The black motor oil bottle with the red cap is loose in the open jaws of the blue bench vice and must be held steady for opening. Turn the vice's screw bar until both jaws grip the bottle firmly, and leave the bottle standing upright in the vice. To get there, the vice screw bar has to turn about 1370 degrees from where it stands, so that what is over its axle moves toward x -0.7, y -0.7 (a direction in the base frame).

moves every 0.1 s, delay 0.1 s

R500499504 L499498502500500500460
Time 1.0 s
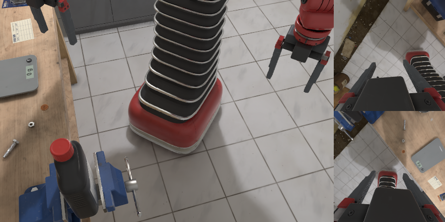C554 R438633407500600500413500549080e446569456 L577649381500600500413500549080e581583431

R500500504 L490496494497500504460
L474491483492501509460
L461488474488501514460
L455485471486501516460
L454484470485500517462
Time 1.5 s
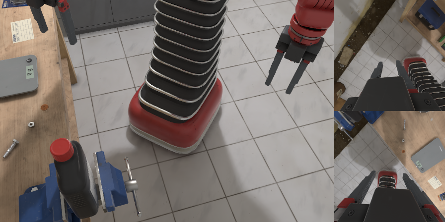C554 R438633407500600500413500549080e447569455 L567646375488599491414494550031e581586430

L454483471485501517500e497512498
L454483472485501517500e497511499
L455482473485501517500
L454481473485500517500
L454481474485500517500
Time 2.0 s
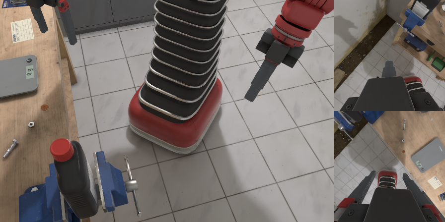C554 R438633407500600500413500549080e447569455 L549640362466590472417485553000e579592429

L453481476485500517500
L454481478484500517500e481533498
L454480479484500517500e472540497
L455481480484499517500e465545494
L455484482484499516500e462543497
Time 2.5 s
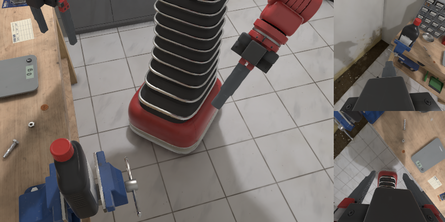C554 R438633407500600500413500549080e447569455 L526630350443567453423475558000e572604427

L455485485484499516500e461542499
L456484487484498516500e460540502
L457483489484498516500e459538504
R500499504 L456483492483497515500e457534508
L456484495483497515500e456533511
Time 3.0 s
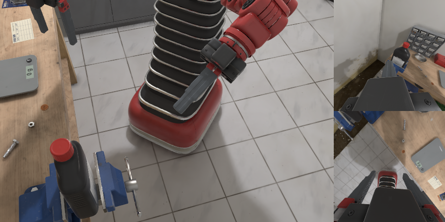C554 R438633407500600500413500549080e447569455 L506624343431538439428471563000e555621427

L466486497487497512500e465526510
Re499503500 L480492499492498507500
hold
hold
hold
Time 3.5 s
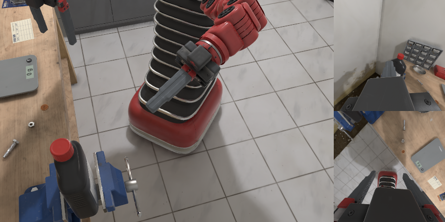C554 R438633407500600500413500549080e447569455 L496620341429520433430472565000e542631430

L500498502
hold
hold
L499497503
L499496504
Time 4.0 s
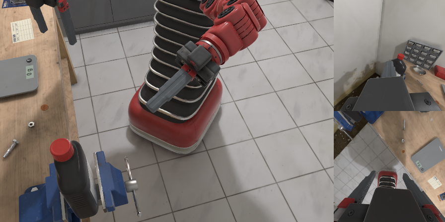C554 R438633407500600500413500549080e447569455 L496620341429520432430472565000e542631431

hold
hold
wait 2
R500501504 L499500501
R500506504e497508501 L499505501e501505498
R500512504e497514501 L500511502e501512498
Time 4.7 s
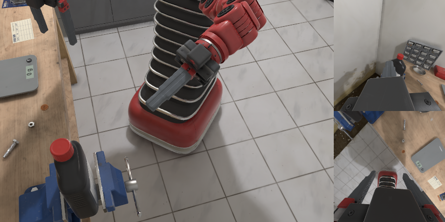C554 R438633407500600500413500549080e447569455 L496620342429520432430472565000e541631431

R499518504e498520500 L500517502e501518499
R500522503e497526500 L499521502e501522499
R500526503e495531500 L499525501e500525500
R500524504e496528500 L500522502e501523499
R499521503e498522500 L499520502e501521499
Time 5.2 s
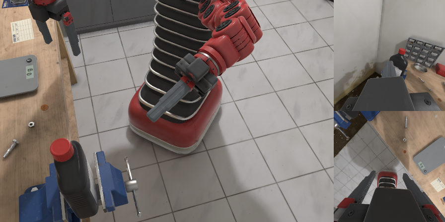C554 R438643407500600501413500549080e446579456 L496630342429520432430472565000e541640431

R500519503e500518500 L500518502e501520499
R500519503e500517500 L500518502e501520498
R500519503e500518500 L500518501e501520498
R499518503e500517500 L499517501e501519499
R499519503e501518500 L499518501e501519499
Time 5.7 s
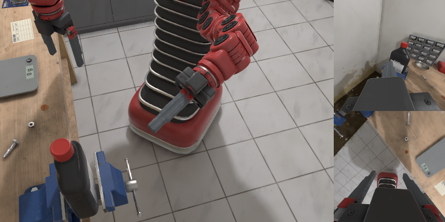C554 R438653407500600500413500549080e445589456 L496639342429520432430472565000e541649431

R499520503e501518500 L500519502e501521499
R500520503e502519500 L500520502e501522499
R501522503e501521500 L500522502e501523499
R501522503e501521500 L499522502e501523499
R500523503e500522500 L499522501e501524498
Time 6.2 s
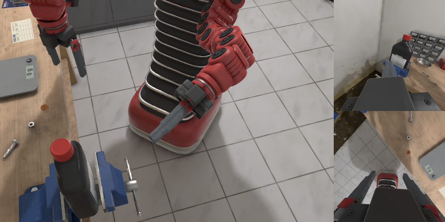C554 R438663407500600500413500549080e445599456 L496649342429520432430472565000e541659431

R499522503e501521500 L499521501e501523498
R499524503e500523499 L500523501e501524498
R500521502e501520499 L500520502e501522499
R500519503e501518500 L500518502e501520499
R500521503e501520500 L499520502e501521499
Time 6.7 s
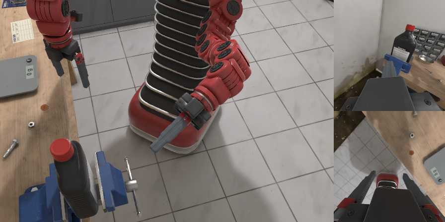C554 R438673407500600500413500549080e445610456 L496660342429520432430472565000e541670431

R500524503e500523500 L500523502e501525499
R500523503e501523500 L499522501e501524498
R500522502e501521500 L500521501e501523498
R500520503e501520500 L499519502e501521499
R500516503e505514499 L500516502e501519498
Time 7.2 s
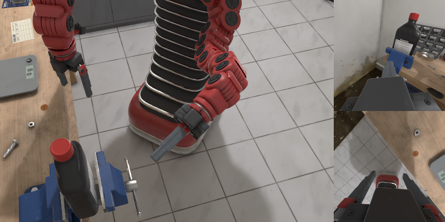C554 R438684407500600500413500549080e445620456 L496670342429520432430472565000e541680431

R500511503e506509499 L499511502e502514497
Re505503499 L500504501e503508497
hold
hold
hold
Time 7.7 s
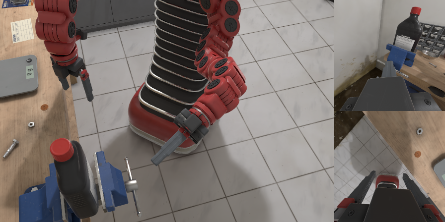C554 R438688407500600500413500549080e447624456 L496674342429520432430472565000e541686431

hold
hold
R500500503 L480500499
L462502497
L450507503
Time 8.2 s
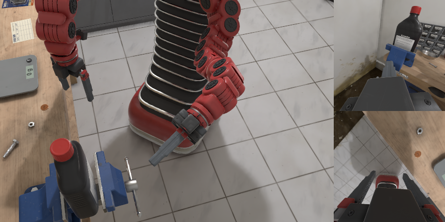C554 R438688407500600500413500549080e447624456 L492674341429520432430472565000e541686431

L454515513e458517511
Re499502500 L465529524e457529523
L479542528
L491556517
L497559500
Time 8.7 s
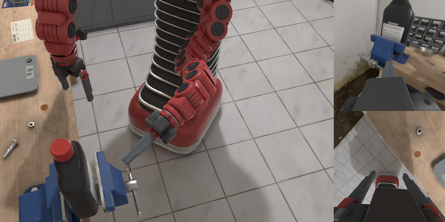C554 R438688407500600500413500549080e447624456 L477684347429520432430472565000e524694438

L503558479
L509548465
L515527453501500499500e543494457
Re499501500 L520507448e543477448
L523482447e535458447
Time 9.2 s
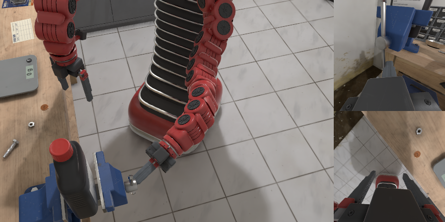C554 R438688408500600500413500549080e447625455 L476706336428519434431472567000e533702432

R500499502e499494502 L522462452
R502499503e501501501 L519444468
R500499505e496501501 L511433487e512445486
L503434511e508463505
L497437529e500480519
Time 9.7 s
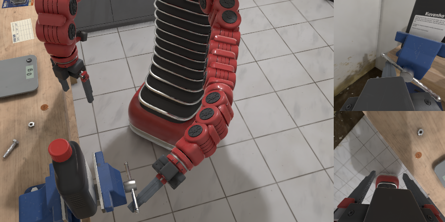C554 R438688406500600500413500549080e447624455 L482690320428521434431471566000e544681415

R501499505 L489458544e486504531
L484477549
L481493550
L482509545e451531537
Re497502501 L484523540e451534534
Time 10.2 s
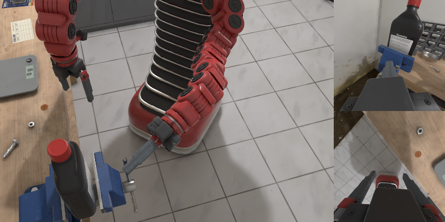C554 R438688407500600501413500549080e447624455 L478676339429520432429472565000e536681429

R500499503 L487541531501500500500e461542526
R499499504e496502501 L487553520e480545519
Re498501501 L492559502500501499500e502542504
R499500503 L498560483501502499500
L503549467
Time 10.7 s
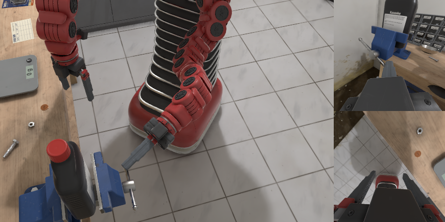C554 R439688408500600500413500549080e447624455 L475695347430518431429472565000e522699441

R499500501e498505499 L512533454502501499500e547496455
R502499502e498501500 L519510448e545478448
L523489447e535462447
R502499502e503498499 L525466452e523453455
L522447464e512450468
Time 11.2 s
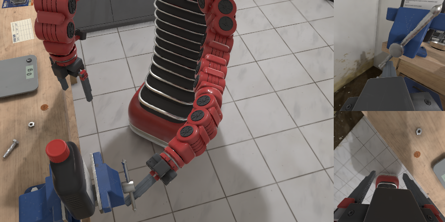C554 R438688407500600500413500549080e447625455 L477704326427520434432471567000e538696422

R500499504e497497501 L514435483e505458484
L505431506e500472500
R501498506 L497437524
L488455539
L482473546
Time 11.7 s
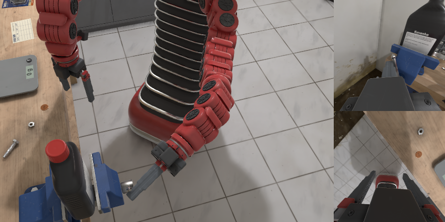C554 R439688407500600501413499549080e447624455 L481680325429521432429472565000e541681417

R498500503 L478493552
L477511554
L480533546
L485548533500501501500
L490558513
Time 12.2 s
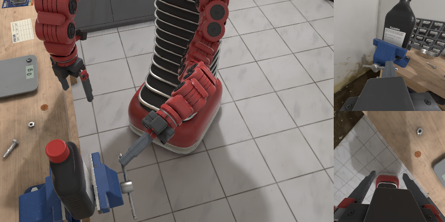C554 R438688407500600500413500549080e447624455 L475682346430520431429472564000e526695432

R500500503e497502501 L495562495
L501556474
L509544458502502499500
L517521449e535480455
R502499502e498501500 L521500447e532464451
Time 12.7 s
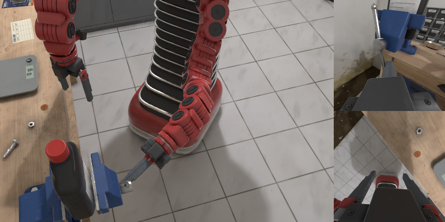C554 R438688407500600500413500549080e447624455 L473704340428519433431471566000e529706433

R501499503 L522475451e524450455
R500500504 L522456457500497499500
L518457472
R501498505e495501502 L512470487
Re493502502
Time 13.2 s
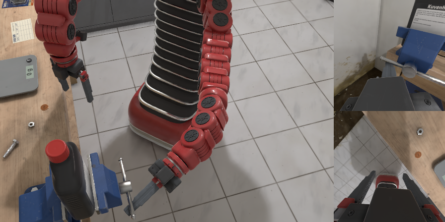C554 R438688407500600500413500549080e448624455 L480694318428520433431471566000e540685414

R499500504
hold
hold
R500499504 L500498502
L499491503
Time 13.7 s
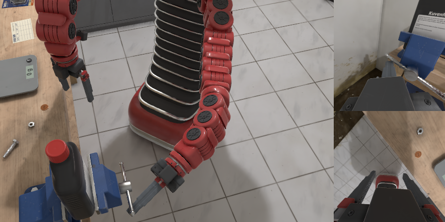C554 R438688407500600500413500549080e447624455 L481693318429520433430471565000e540683413

L497471507
L494454516
L488446531e491494515
L483453544e482502524
L479472554e472512535
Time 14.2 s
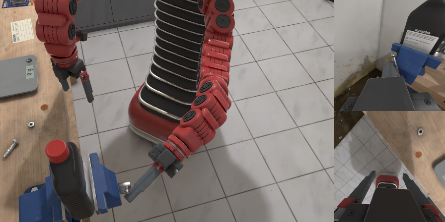C554 R439688407500600501413500549080e447624455 L480681324430521432429472564000e539682416

R498499504 L476491558
L477515554
L481536544
L488553526
R500499503 L491559508
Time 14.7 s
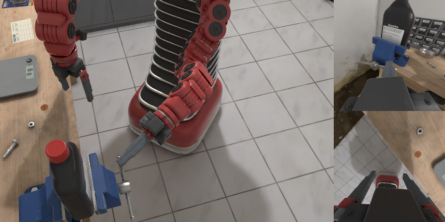C554 R438688407500600501413500549080e447624455 L473684346430519431429472565000e524694435

L497559487
L502555470
R499501502 L510535456e536494462
Re497501501 L517517450e538477452
L521492448e533458449
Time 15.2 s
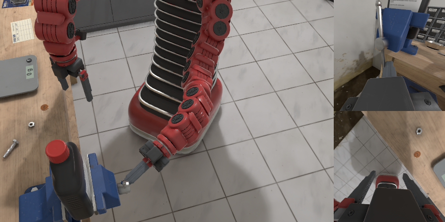C554 R438688407500600500413500549080e447624455 L472705336428519433431471566000e530703432

R500498503e498498502 L522471450
R502499503e501503499 L519456463
Re499504500 L512449478
L506452494
R500498506 L502456502
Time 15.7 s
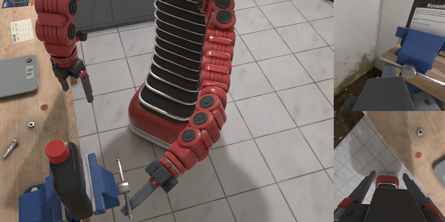C554 R438688406500600500413500549080e447624455 L477695319428521434431471566000e540682413

L502464504
hold
hold
hold
hold
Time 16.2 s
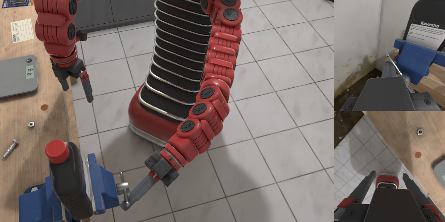C554 R438688406500600501413500549080e447624455 L478687319429521433430472565000e541676414

L501496503
L504502504
L515504515e510516509
L526503529500500500540
L537498539500500500540
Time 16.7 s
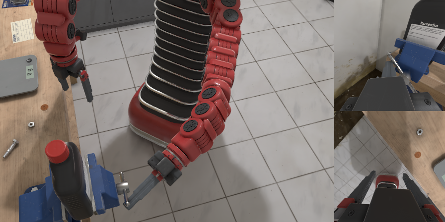C554 R438688407500600500413500549080e447624455 L481688321429520432430472565000e542678415

L540493540500501500540
R500501503 L535493536501501501540
R500500502 L527495529501501501540
L515497518500501500538
L506499508
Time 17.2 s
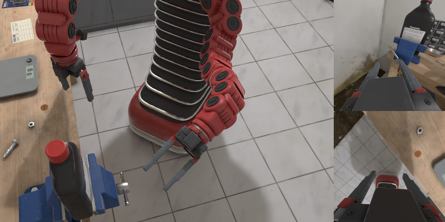C554 R438688407500600501413500549080e447624456 L497684336430519431429471564064e545690429

hold
L498501502
L499500502
R500499503
hold
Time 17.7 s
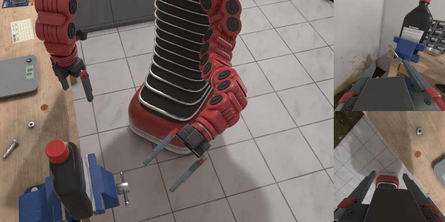C554 R438688407500600500413500549080e447624455 L498684337429520432430472565080e545691430

hold
hold
hold
hold
hold
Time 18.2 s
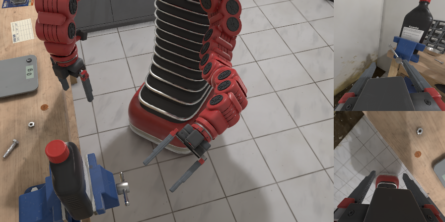C554 R438688407500600500413500549080e447624455 L498685337429520432430472565080e545691430

hold
hold
hold
hold
hold
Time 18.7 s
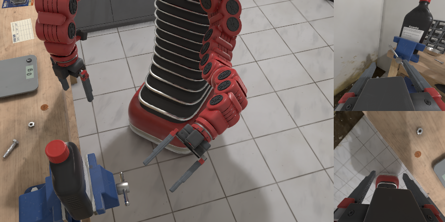C554 R438688407500600500413500549080e447624455 L498685337429520432430472565080e545691430

done
